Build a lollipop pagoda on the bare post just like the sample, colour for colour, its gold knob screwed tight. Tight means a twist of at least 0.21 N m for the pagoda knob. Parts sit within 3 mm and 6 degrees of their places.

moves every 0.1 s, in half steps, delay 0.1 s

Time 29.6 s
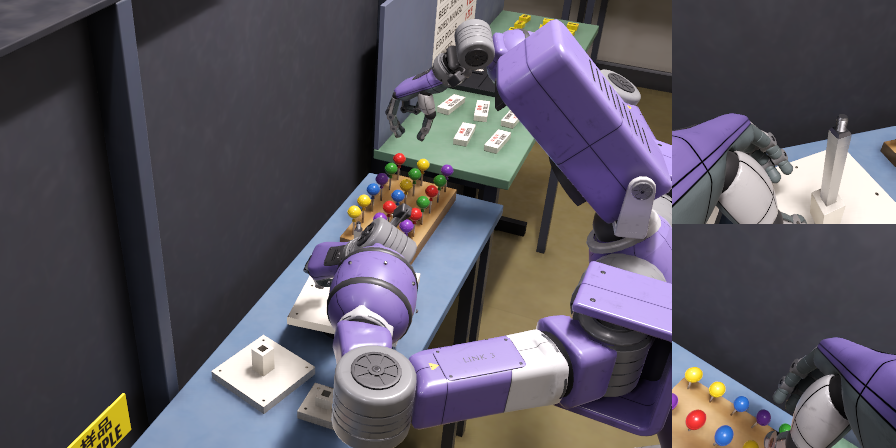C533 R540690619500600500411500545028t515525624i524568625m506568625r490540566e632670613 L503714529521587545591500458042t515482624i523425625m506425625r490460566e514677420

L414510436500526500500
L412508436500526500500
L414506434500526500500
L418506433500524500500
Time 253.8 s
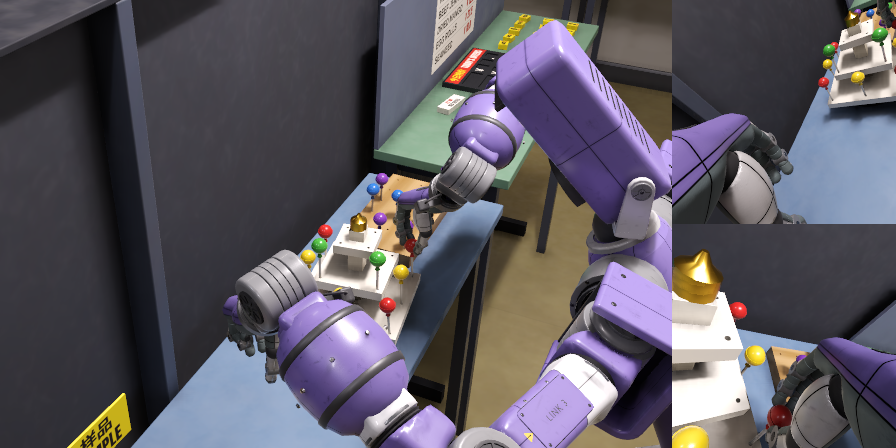C533 R538713556497600505453494588019t516530624i523564625m506564625r490540559e588649595 L478691458500600500539500408042t515482624i524425626m506425626r490459566e536671390

R506496489518500509500e476488476
R505500493511500506500r500501499e483496485
R502500498
hold
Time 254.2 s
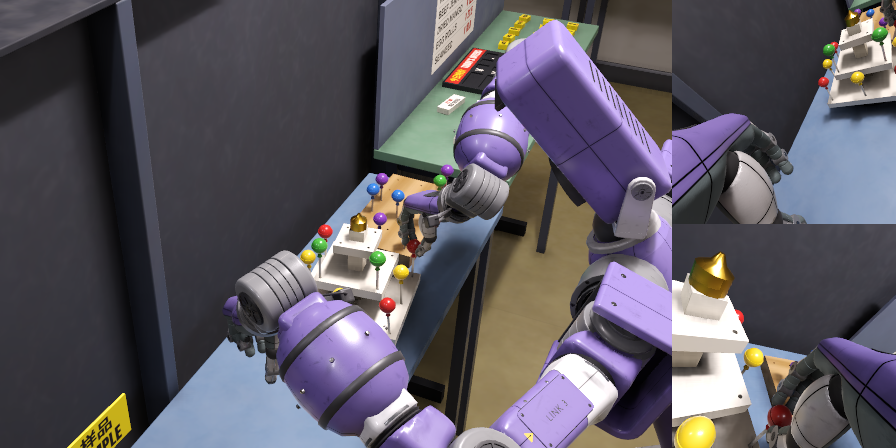C533 R539712555492599514453484587019t515531624i523564625m506565625r490542557e585647591 L478691457500600500539500408042t515482624i524425626m506425626r490459566e536671390

Rr499501499
Rt500506499
R500504500t500505499i500497499
R500506500r500500501
R500506500t500503499i500498500m500498499r501499502
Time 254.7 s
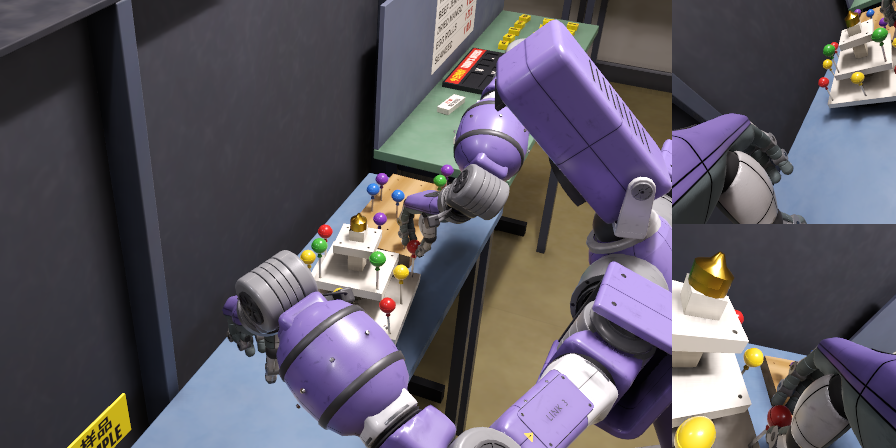C533 R539713555492599513453484587019t515530624i524564625m506564625r489543556e585647591 L478691457500600500539500408042t515482624i524425626m506425626r490459566e536671390

Ri500499500r501499503
hold
hold
Rr500500501
hold
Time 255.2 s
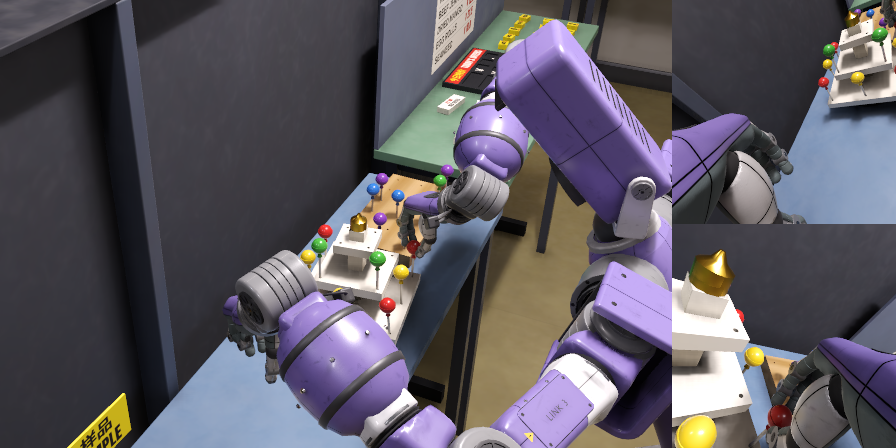C533 R539713555492599514453484587020t515530624i524564625m506565625r490542560e585647591 L478691457500600500539500408042t515482624i524425626m506425626r490459566e536671390

hold
Rt500502500i500499500m500499500
Rt500499500i500499500m500499500
Ri500501500m500501500
Rt500498500i500502500m500502500
Rt500498500i500503500m500503500
Rt500497500i500504500m500503500
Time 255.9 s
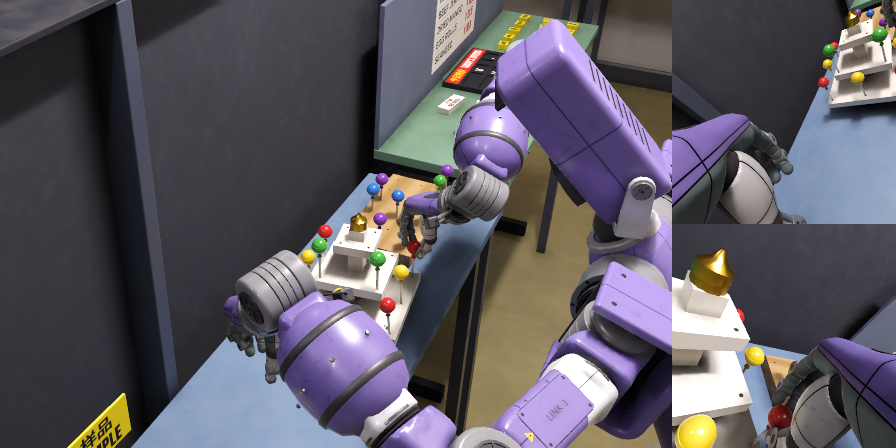C533 R539713555492599513453484587023t515528624i524565625m506566625r490542560e585648591 L478691457500600500539500408042t515482624i524425626m506425626r490459566e536671390

Rm500503500r500499502
Rt500498500i500503500r500499504
Rt500498500r500499505
hold
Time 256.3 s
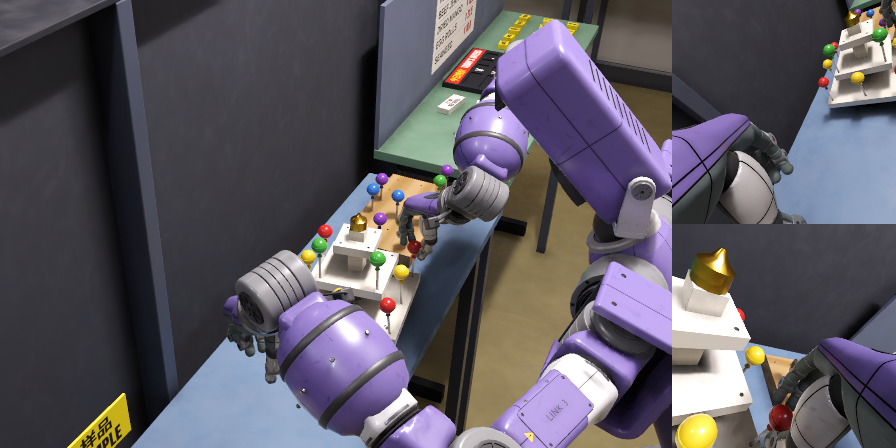C533 R539713555492599513453484587029t515525624i524569625m507570625r490541562e585648591 L478691457500600500539500408042t515482624i524425626m506425626r490459566e536671390

Rr500500502
Rr500500501
Rr500500501
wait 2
R500494500
R500484500
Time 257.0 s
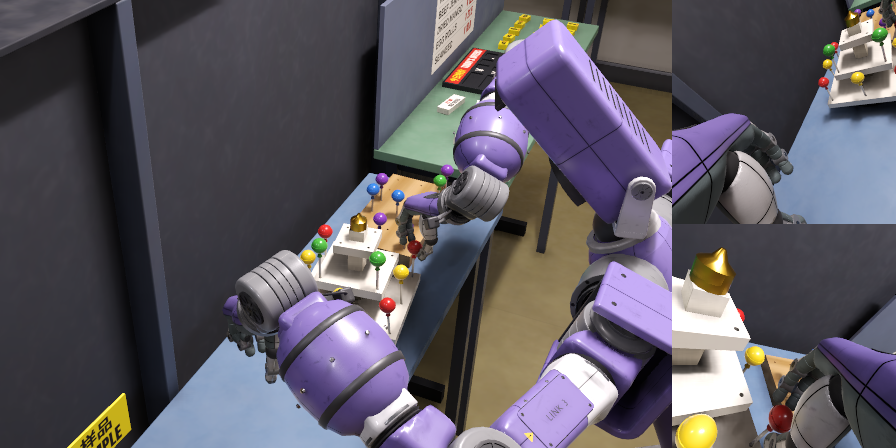C533 R539713555492599513453484587031t515524624i524570625m507570625r490541566e585647591 L478691457500600500539500408042t515482624i524425626m506425626r490459566e536671390

R501466504500498500500
R500454510500494498500
R503458530500482498500
R506474550499470496500
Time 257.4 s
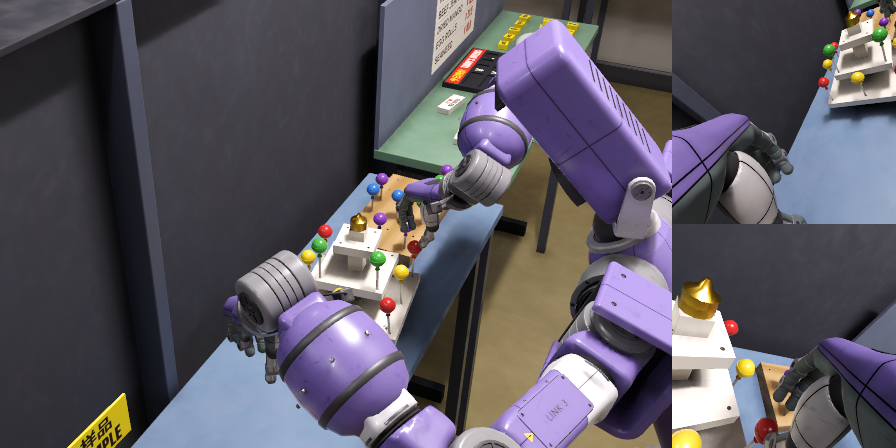C533 R539705558492599513448485584031t515524624i524570625m507570625r490541566e591645595 L478691457500600500539500408042t515482624i524425626m506425626r490459566e536671390

R510484559499462496500
R507492556499460496500t500501500i499498500m500499500e593542559
R507496552499460496500t500503500m500498500r500500499e590556554
R506502550499460496500t500501500m500499500r500500501e587566546
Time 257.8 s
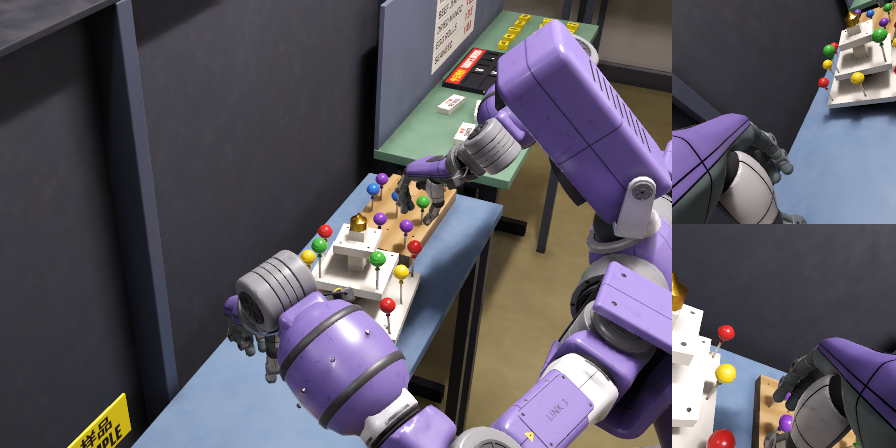C533 R540703569492599510426487567029t515525624i523569625m506569625r490541566e610652607 L478691457500600500539500408042t515482624i524425626m506425626r490459566e536671390

R508506547499460496500t500503500i500499500m500498500r500500499
R508508547499460496500t500499500m499500500r500500501
R508510545499460496500m500501500
R508512545499460496500m500501500
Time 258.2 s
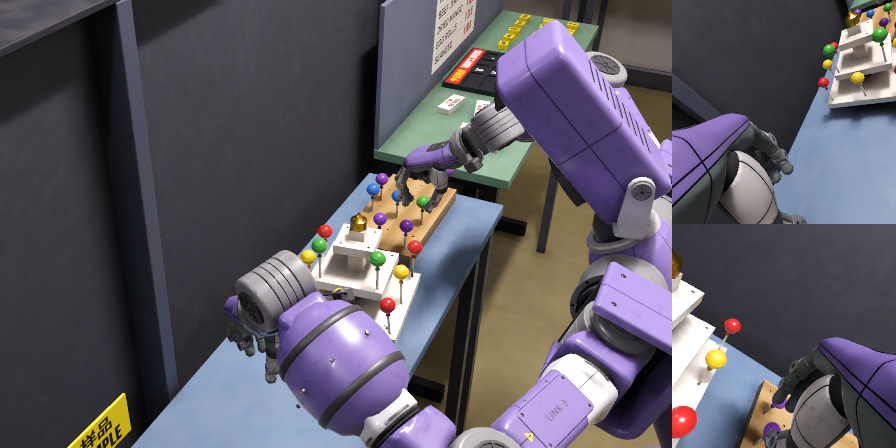C533 R542704579493599507410490543027t515526624i523568625m506568625r490541566e628663612 L478691457500600500539500408042t515482624i524425626m506425626r490459566e536671390

R507510543499460496500i500501500
R507508543497460496500
R509506543497460496500
R509504543499460496500
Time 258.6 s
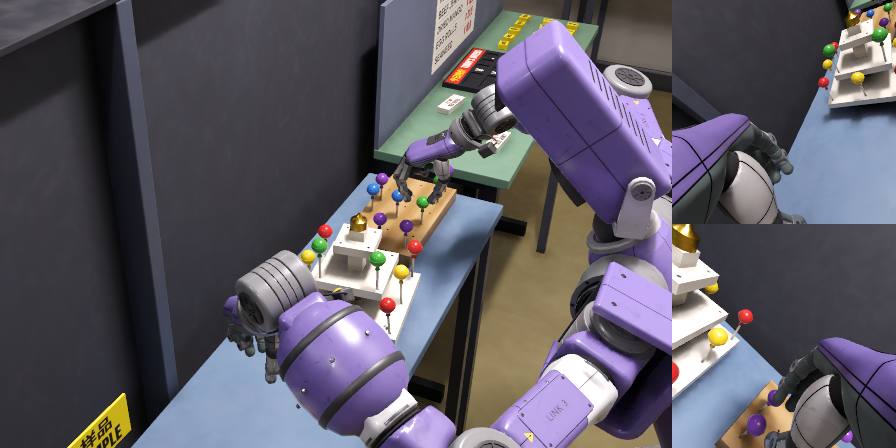C533 R544706588494600504401494516029t515525624i523569625m506569625r490541566e639669613 L478691457500600500539500408042t515482624i524425626m506425626r490459566e536671390

R510504545499460496500
R508504547499460496500
R508504549499460496500
R510508547499460494500
